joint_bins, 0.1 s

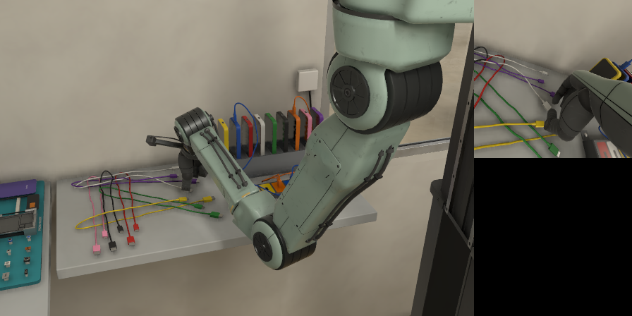R joints 57 22 92 -19 -82 41, 386 -561 877, 12 -2 -99, -14 -99 0, 5, tips 22 39 129, 24 74 131, 8 52 89, -13 49 80. Torso joints 645. Camera 285 672 1612, -2 -88 -47, -100 2 -1

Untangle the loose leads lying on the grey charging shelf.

134 123 136 142 130 107 11 128 128 128 128 128 128 128 128 128 128 128 128 128
